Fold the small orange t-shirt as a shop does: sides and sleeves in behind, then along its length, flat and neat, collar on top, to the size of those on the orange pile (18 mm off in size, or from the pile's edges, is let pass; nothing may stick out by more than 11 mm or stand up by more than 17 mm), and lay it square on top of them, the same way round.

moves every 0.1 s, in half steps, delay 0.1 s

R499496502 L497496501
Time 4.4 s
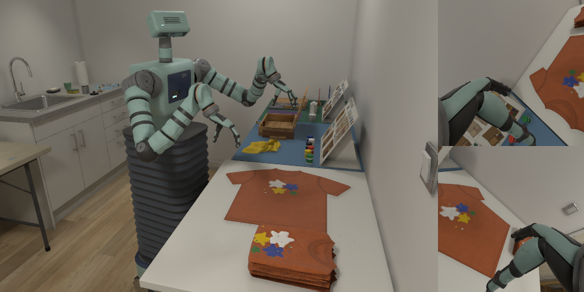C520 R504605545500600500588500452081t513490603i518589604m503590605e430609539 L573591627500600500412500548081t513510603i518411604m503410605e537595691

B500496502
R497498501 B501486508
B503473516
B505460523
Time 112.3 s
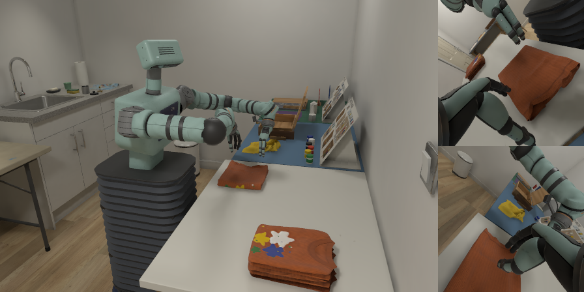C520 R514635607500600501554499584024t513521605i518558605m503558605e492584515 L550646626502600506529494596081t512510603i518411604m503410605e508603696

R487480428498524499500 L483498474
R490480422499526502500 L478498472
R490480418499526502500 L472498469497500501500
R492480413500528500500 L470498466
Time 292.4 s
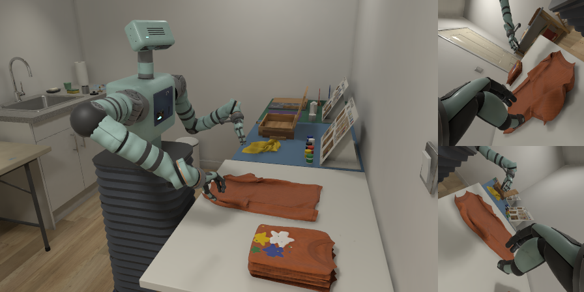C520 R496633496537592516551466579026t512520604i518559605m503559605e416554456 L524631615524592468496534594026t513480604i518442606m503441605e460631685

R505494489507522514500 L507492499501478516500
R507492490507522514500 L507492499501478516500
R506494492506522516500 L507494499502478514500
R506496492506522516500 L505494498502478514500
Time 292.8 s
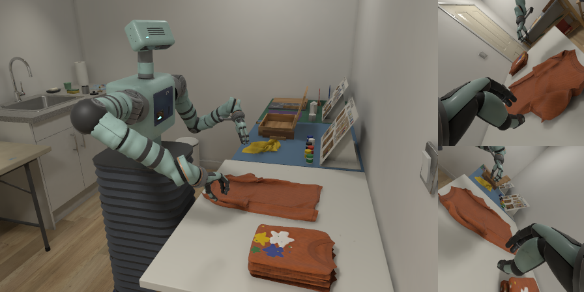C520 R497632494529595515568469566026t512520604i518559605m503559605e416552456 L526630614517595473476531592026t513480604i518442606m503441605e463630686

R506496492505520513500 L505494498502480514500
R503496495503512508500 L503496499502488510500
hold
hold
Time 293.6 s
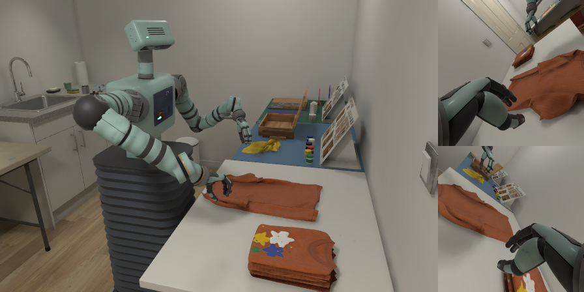C520 R499632492521597515579474555026t512520604i518559605m503559605e418550456 L527629614511596476460527588026t513480604i518442606m503441605e466629686

Le523442564
Le529420575
L496498503500500500500e531410570
L497498501e535406558
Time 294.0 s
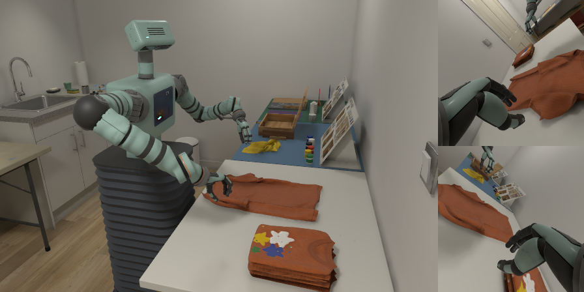C520 R499632492521597515579474555026t512520604i518559605m503559605e418550456 L527629614511597476460526588026t513480604i518442606m503441605e470618697

Le535404547
Le536402537
Le535404525
Le533412515
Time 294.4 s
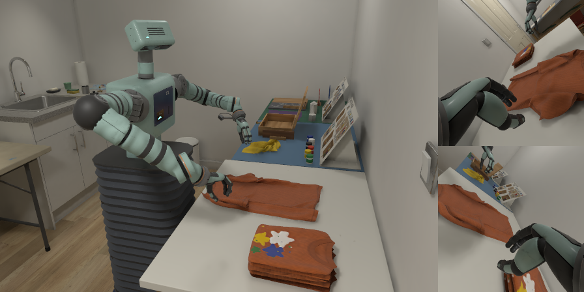C520 R499632492521597515579474555026t512520604i518559605m503559605e418550456 L527630614511597477460526588026t513480604i518442606m503441605e478596708

Le523436507
hold
L497496501
hold
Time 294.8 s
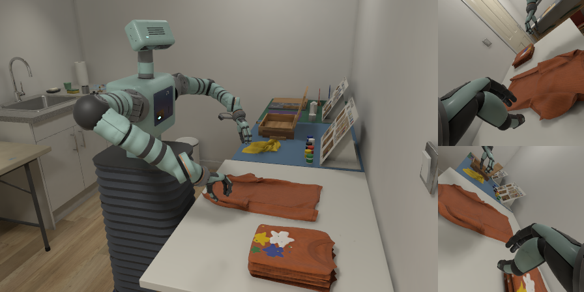C520 R499632492521597515579474555026t512520604i518559605m503559605e418549456 L527629614511596476460526588026t513480604i518442606m503441605e483583710

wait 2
B500501508
B500502523
L498498504 B501503539
B501504552
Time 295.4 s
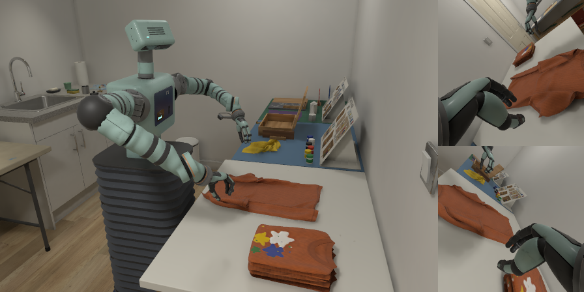C520 R502632494521596516577474558026t512520604i518559605m503559605e422550457 L526629617512597477457526587026t513480604i518442606m503441605e479583713

B501506561
B501506565
B501506563
B501505556
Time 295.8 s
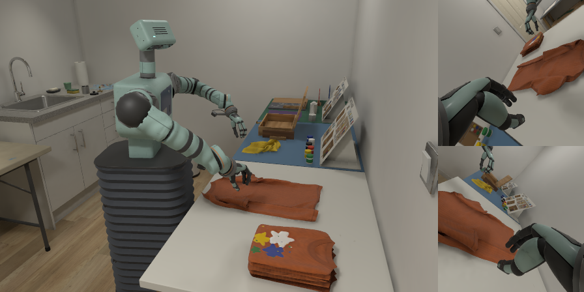C520 R519632513518597519566474571026t512520604i518559605m503559605e447550461 L521629638516597479443526578026t513480604i518442606m503441605e457583723

B500504545
B500502531
B500501514
hold
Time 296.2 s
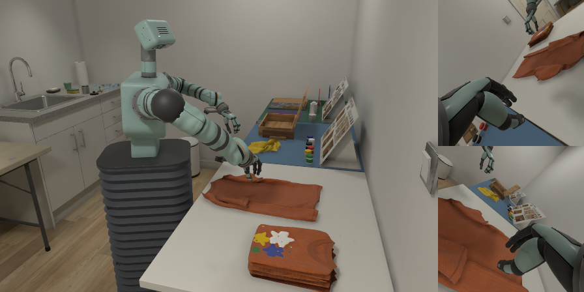C520 R529632529515597521556474579026t512520604i518559605m503559605e466549468 L514630653518596481433526569026t513480604i518442606m503441605e439583729

hold
hold
hold
hold
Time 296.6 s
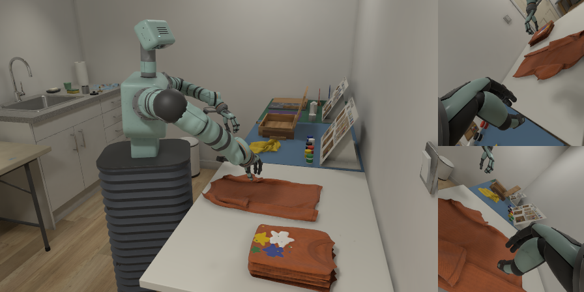C520 R530632530515597522555474579026t512520604i518559605m503559605e466549468 L513629654519597482432526568026t513480604i518442606m503441605e438583729

R497500501 L497502501
R498512499e503516499 L498512499e505506503
R498530499e503534499 L498528499e511514505
R500546500e504548497 L500544500e511526505
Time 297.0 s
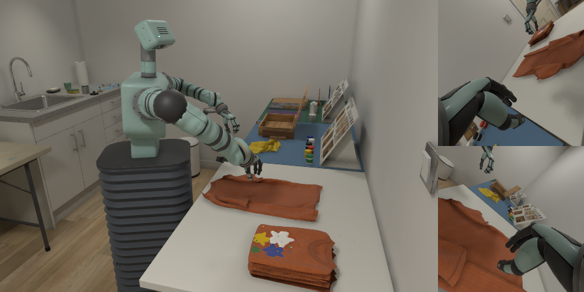C520 R529633530515597521555474579026t512520604i518559605m503559605e466551468 L513631654519596482432526568026t513480604i518442606m503441605e438583729

R500552500499500502500e506554496 L500550500499500502500e510534502
R498544499e504546497 L500544500e508532502
R497532501e501536498 L497532501e507526503
R497530501e503538499 L496532500e509528504
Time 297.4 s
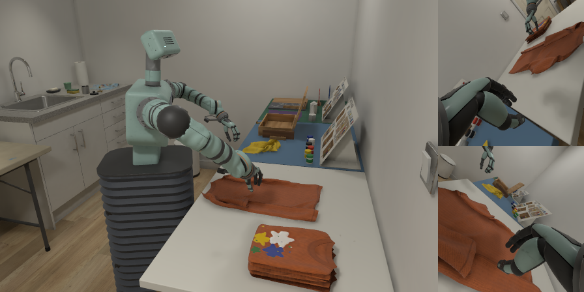C520 R530645530514597521555475580026t512520604i518559605m503559605e467562468 L514642654518597481432526568026t513480604i518442606m503441605e441590730

R497538501e501544498 L497538501e509532504
R498540499e502546496 L498540499e509532504
R498532499e499538497 L498532499e509524504
R497522501501500498500e496532498 L497522501e509518504
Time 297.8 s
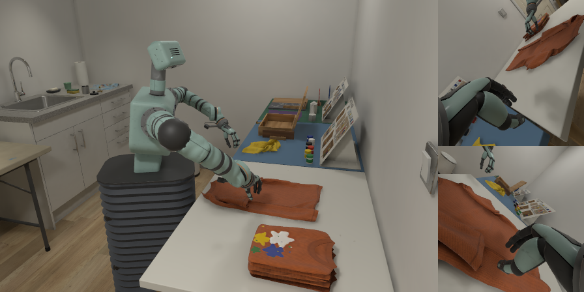C520 R530654530514597521555475580026t512520604i518559605m503559605e468571467 L514651654518597481432526568026t513480604i518442606m503441605e442597731

R497512501e494526499 L496512500501500498500e507508503
R497500501501500498500e496512500
Re500500500
R497496501
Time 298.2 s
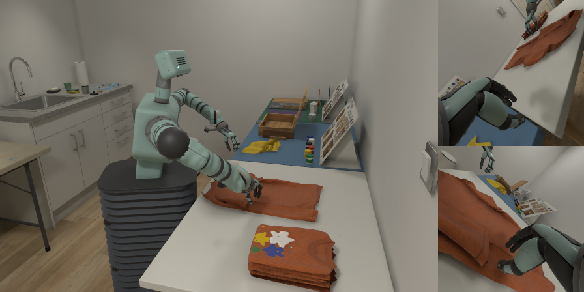C520 R530657530515597521555474579026t512520604i518559605m503559605e466576467 L514654654518597482432526568026t513480604i518442606m503441605e444599732

L497498501
hold
R503498499 L500496491500502500500
R512492497496498503500 L500488467498510499500
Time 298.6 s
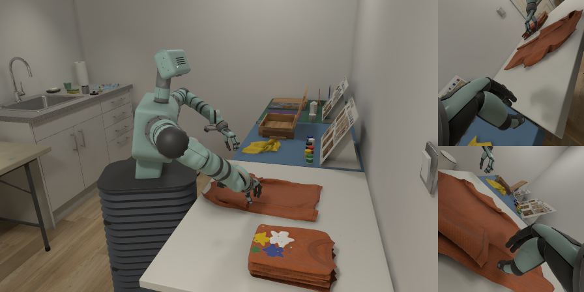C520 R529657530515597521555474579026t512520604i518559605m503559605e466575467 L513654654518597482432526568026t513480604i518442606m503441605e443598732

R521490497494496504500 L500480447498514499500
R527490495494498504500 L501478441498516499500
R527490495493498506500 L501478441496518498500
R527490495493498506500 L502480439496518498500
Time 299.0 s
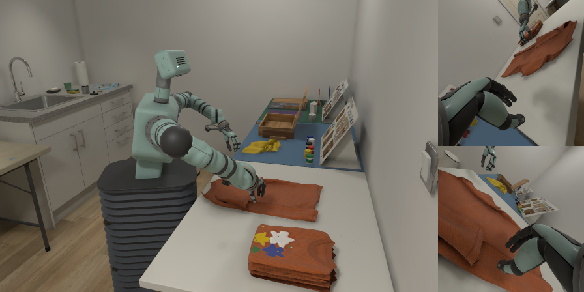C520 R534655529512598518554478581026t512520604i518559605m503559605e469575468 L514651644517596479439527574026t513480604i518442606m503441605e451604730

R527490495492498503500 L503482437496516498500
R529492496492496503500 L502484435496518498500
R531492495493496506500 L503486433496520498500
R533494496493498506500 L504488431496520498500
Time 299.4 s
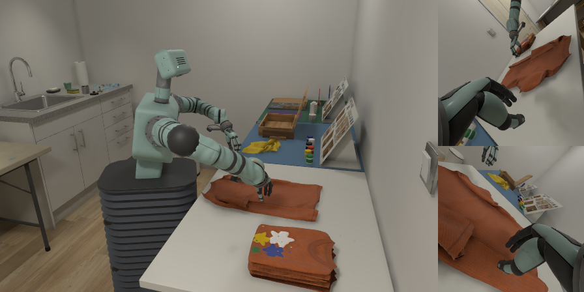C520 R540654528509599513553485584026t512520604i518559605m503559605e474575469 L515647630515596475450530581026t513480604i518442606m503441605e463612725

R533494496492498503500 L504488429496520498500
R533494496491496505500 L503490427496520498500
R536494495491496505500 L503492427496520498500
R536496495491496505500e535512514 L505494427496520498500
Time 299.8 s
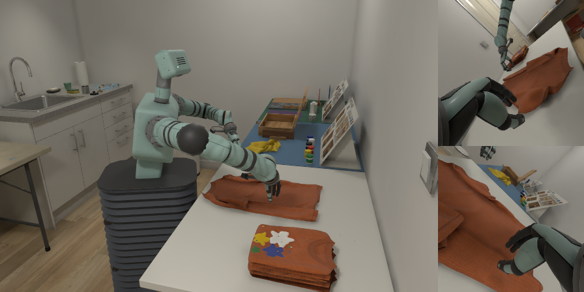C520 R548653526504600507551492586026t512520604i518559605m503559605e481575472 L517645614512595470463532587026t513480604i518442606m503441605e477619715

R536496495491496505500 L505494427496522498500
R536496495491498505500 L505496427496522498500
R537496495491498505500 L505498427496522498500
R537498495489496504500 L505502427496522498500
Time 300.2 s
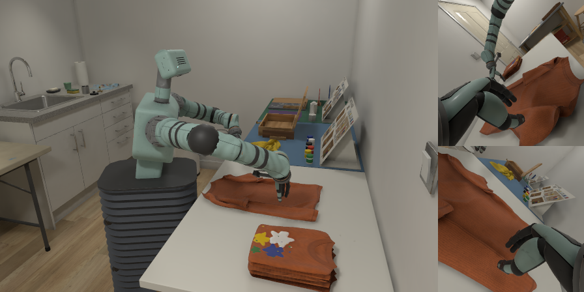C520 R557653525500600501549500587026t512520604i518559605m503559605e488577476 L518645597507594467478534592026t513480604i518442606m503441605e490622702

R537500495489496504500 L506506430494524499500
R537502497489498506500 L506508430494524499500
R535504496489498506500 L507512433496522500500e524520430
R535506496489498504500 L507516437496520500500
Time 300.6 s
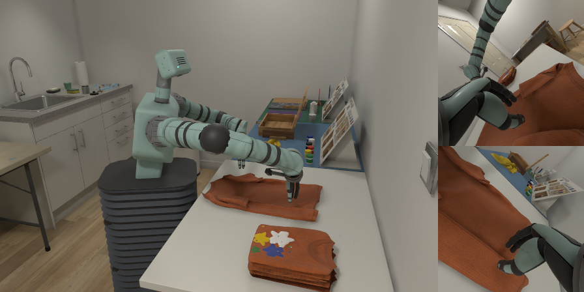C520 R565654523495600493546509588026t512520604i518559605m503559605e496578481 L520647580501593463496537593026t513480604i518442606m503441605e499624687

R533508496489498504500 L506520439496520498500
R533508496489496504500 L506520441496520498500
R532506497492496503500 L505522443496520500500
R531508499492498503500 L506524445496520500500
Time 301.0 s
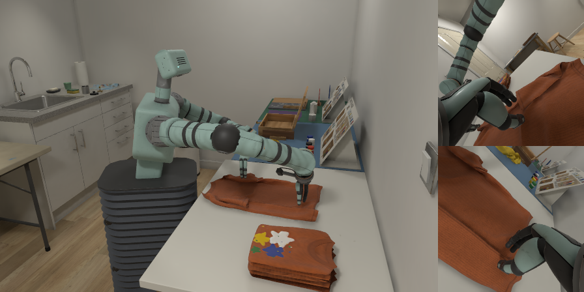C520 R573656522492599485544517588026t512520604i518559605m503559605e504581488 L522651566495592461511539591026t513480604i518442606m503441605e503628671

R529508498489498504500 L506524445496518498500
R530508497489498504500 L508524446496516498500
R526508497492498503500 L505518456496514498500
L501508478498508499500
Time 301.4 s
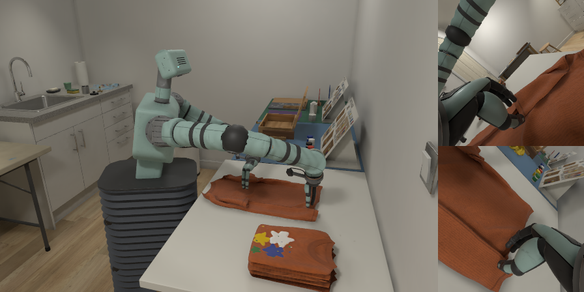C520 R580658521489597479542523588026t512520604i518559605m503559605e511584497 L524657555489591460522541588026t513480604i518442606m503441605e503631655

hold
hold
hold
hold
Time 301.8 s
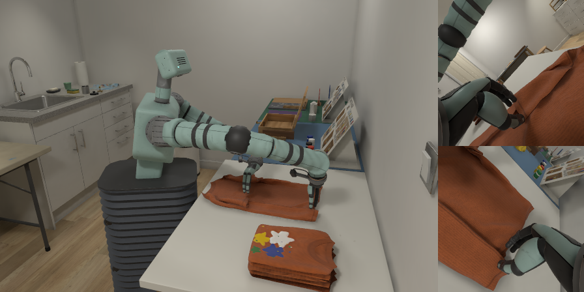C520 R583660520488597477541526587026t512520604i518559605m503559605e513586499 L525659550487591460527542586026t513480604i518442606m503441605e502631650

hold
hold
R498496504 L496496503
hold
